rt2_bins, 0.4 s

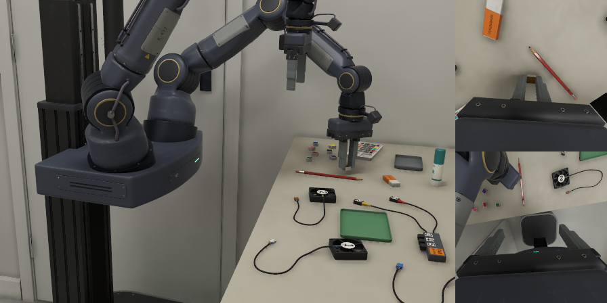R 440 67 250, 0 0 -100, 0 -100 0, 110. L 576 137 31, 0 0 -100, -76 -65 1, 18. Camera 695 -1288 475, -29 91 -29, 95 31 2

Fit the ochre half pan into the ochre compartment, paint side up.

0 128 128 128 128 128 128 0 135 190 144 129 127 174 225
